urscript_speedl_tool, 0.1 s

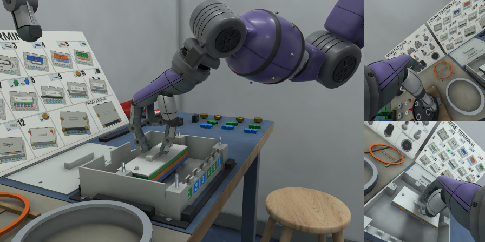R -48 181 530, 0 100 0, -91 0 41, 20, tips 15 29 124, 24 64 125, 7 64 125, -10 40 66. L -162 -10 261, 0 100 0, 90 0 -43, 96, tips 15 12 123, 21 -106 124, 4 -106 125, -13 -107 122. Base. Camera 245, 0 25 97, 100 1 0

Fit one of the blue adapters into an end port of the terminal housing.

speedl(in_tool([-0.001, 0.000, -0.038, 0.00, 0.00, 0.00]), a=5) # right
rq_move(202) # right
set_thumb([-0.005, -0.038, 0.010]) # right
set_index([0.000, 0.019, 0.009]) # right
set_middle([-0.010, 0.009, 0.005]) # right
set_ring([0.000, -0.002, 0.013]) # right
speedl(in_tool([0.000, 0.000, 0.000, 0.00, 0.00, 0.00]), a=5) # left
rq_move(0) # left
set_thumb([0.000, 0.000, 0.000]) # left
set_index([0.000, 0.000, 0.000]) # left
set_middle([0.000, 0.000, 0.000]) # left
set_ring([0.000, 0.000, 0.000]) # left
set_base([0.000, 0.000, 0.00])
